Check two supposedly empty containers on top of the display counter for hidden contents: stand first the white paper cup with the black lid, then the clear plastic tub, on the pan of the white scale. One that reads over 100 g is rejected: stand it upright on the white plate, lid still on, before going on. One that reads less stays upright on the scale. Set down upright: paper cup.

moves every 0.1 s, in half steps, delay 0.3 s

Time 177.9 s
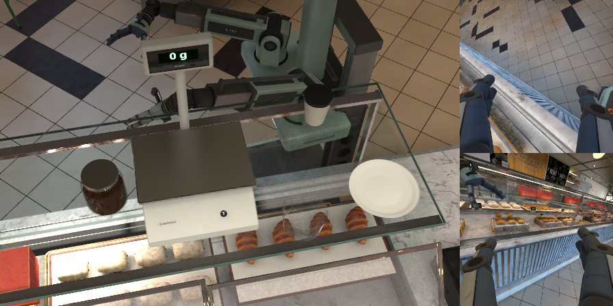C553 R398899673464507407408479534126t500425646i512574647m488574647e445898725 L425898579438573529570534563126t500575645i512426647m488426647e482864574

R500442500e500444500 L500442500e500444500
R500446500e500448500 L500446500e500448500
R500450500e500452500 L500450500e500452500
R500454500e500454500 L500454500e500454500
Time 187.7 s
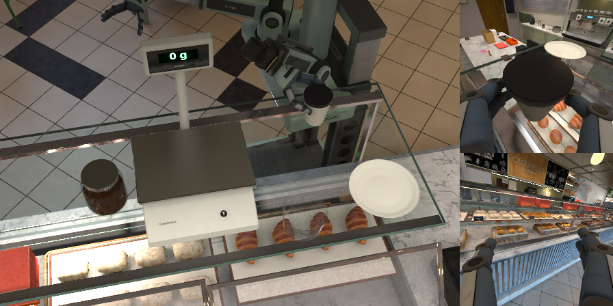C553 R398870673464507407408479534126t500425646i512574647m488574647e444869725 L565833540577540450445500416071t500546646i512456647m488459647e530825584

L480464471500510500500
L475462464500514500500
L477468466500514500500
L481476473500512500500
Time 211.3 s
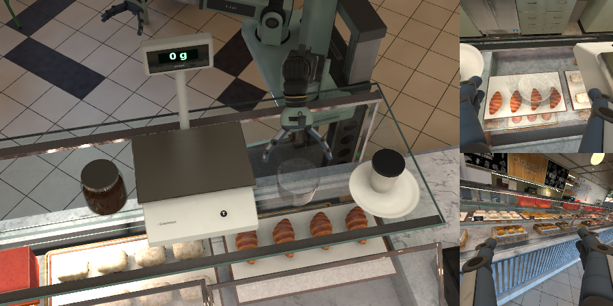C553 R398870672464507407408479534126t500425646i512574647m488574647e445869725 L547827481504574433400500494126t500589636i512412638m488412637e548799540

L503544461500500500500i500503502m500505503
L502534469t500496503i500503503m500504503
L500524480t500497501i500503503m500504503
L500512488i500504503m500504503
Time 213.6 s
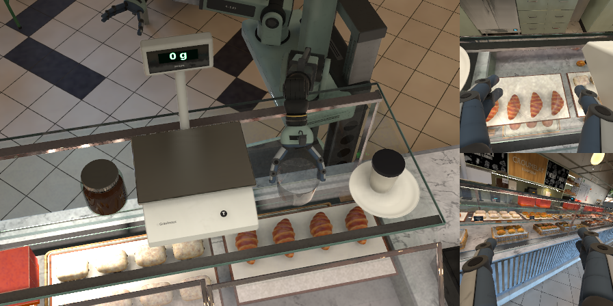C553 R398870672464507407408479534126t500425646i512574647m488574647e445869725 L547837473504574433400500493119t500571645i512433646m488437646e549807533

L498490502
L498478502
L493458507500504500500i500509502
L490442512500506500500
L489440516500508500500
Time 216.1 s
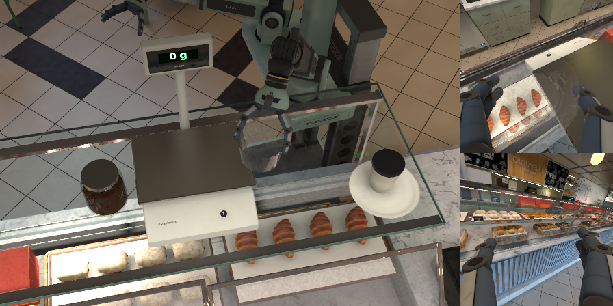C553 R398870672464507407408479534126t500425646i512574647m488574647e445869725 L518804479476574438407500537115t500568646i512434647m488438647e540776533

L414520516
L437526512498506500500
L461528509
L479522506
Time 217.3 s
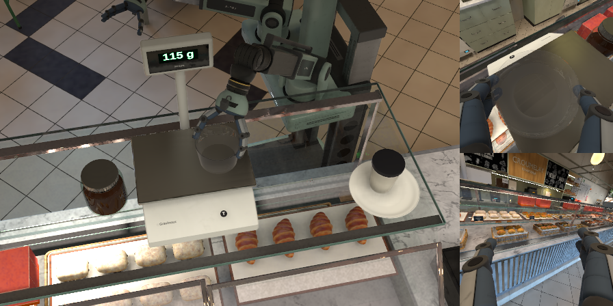C553 R398870673464507407408479534126t500425646i512574647m488574647e445869725 L493811482468574440412500547118t500570645i512432647m488436647e521783535

Li500488493
Li500494496
Lt500501499m500497498
hold
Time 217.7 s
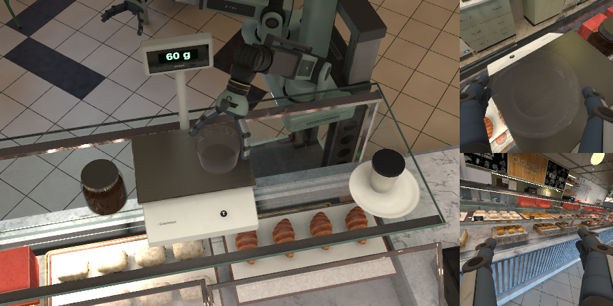C553 R398870672464507407408479534126t500425646i512574647m488574647e445869725 L493811482468574441412500547126t500585640i512417641m488419642e521783535

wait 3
L503486504500502502500t500507495i500492495m500492495
L505470505497506505500
L514442508494514511500
L518418511491520518500t500502498
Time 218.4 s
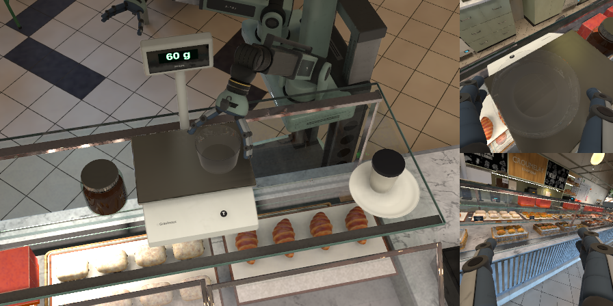C553 R398870672464507407408479534126t500425646i512574647m488574647e445869725 L493811482468574441412500547126t500588638i512414639m488414639e521783535

L523406506488528523500i500499499m500499499
L523408502484534523500
L520426500480538524500
L515448505478540523500
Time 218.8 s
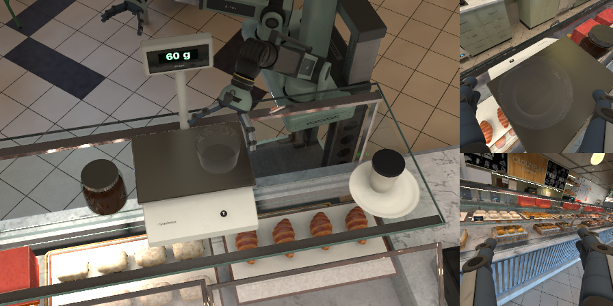C553 R398870672464507407408479534126t500425646i512574647m488574647e445869725 L494804483461571441415497552126t500594633i512406634m488406634e525778535

L512468518473540521500
L510480531471538520500
L509488539473532517500
L508492541475528517500
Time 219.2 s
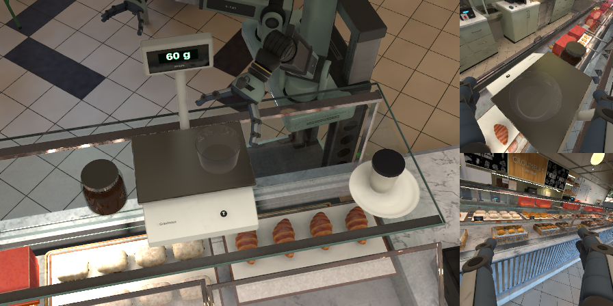C553 R398870672464507407408479534126t500425646i512574647m488574647e445869725 L497792484442560444427493568126t500595632i512406634m488406634e537774534

L506496533480520514500
L504498524486514511500
L503498514
L500498508
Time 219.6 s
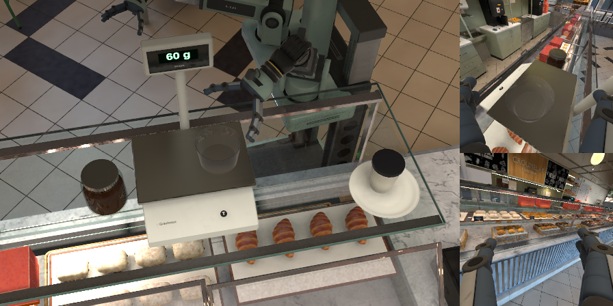C553 R398870672464507407408479534126t500425646i512574647m488574647e445869725 L498789489427545449442497581126t500595632i512406634m488406634e547779536

hold
hold
hold
hold
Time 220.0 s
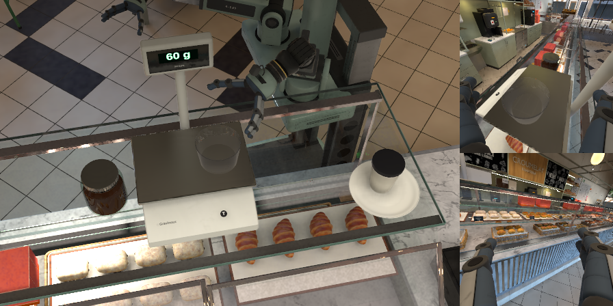C553 R398870672464507407408479534126t500425646i512574647m488574647e445869725 L498789492422539451447500585126t500595632i512406634m488406634e550783538

hold
hold
hold
hold
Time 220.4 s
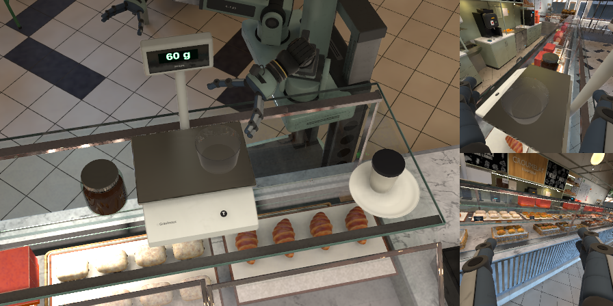C553 R398870672464507407408479534126t500425646i512574647m488574647e445869725 L498789492422538451447500585126t500595632i512406634m488406634e550783539

hold
hold
hold
hold
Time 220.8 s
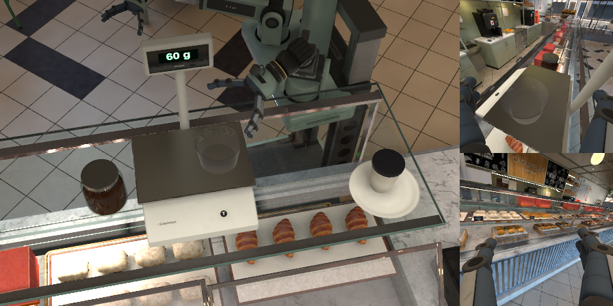C553 R398870672464507407408479534126t500425646i512574647m488574647e445869725 L498789492422539451447500585126t500595632i512406634m488406634e550783539

done
